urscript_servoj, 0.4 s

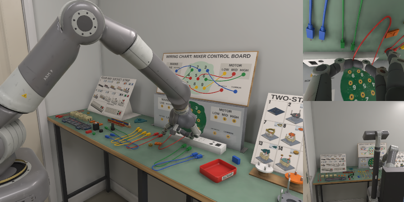R joints 34 34 22 97 16 32 -147, 740 -104 60, 50 25 -83, -23 96 15, 0, tips 0 -12 160, 30 102 174, 0 7 162, -30 96 176. Torso joints 669. Base. Camera 47 -651 416, 65 73 -22, 75 -66 -1
servoj([0.6001, 0.5975, 0.3832, 1.6964, 0.2869, 0.5660, -2.5732])
rq_move(255)
set_thumb([0.000, -0.012, 0.160])
set_index([0.030, 0.102, 0.174])
set_middle([0.000, 0.007, 0.162])
set_ring([-0.030, 0.096, 0.176])
set_torso([0.669])
set_base([0.000, 0.000, 0.0000])

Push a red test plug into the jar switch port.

servoj([0.6083, 0.6118, 0.3907, 1.6978, 0.2890, 0.5606, -2.5858])
set_thumb([0.000, -0.003, 0.154])
set_index([0.030, 0.097, 0.175])
set_middle([0.000, -0.006, 0.154])
set_ring([-0.030, 0.095, 0.176])
set_base([0.000, 0.000, 0.0001])
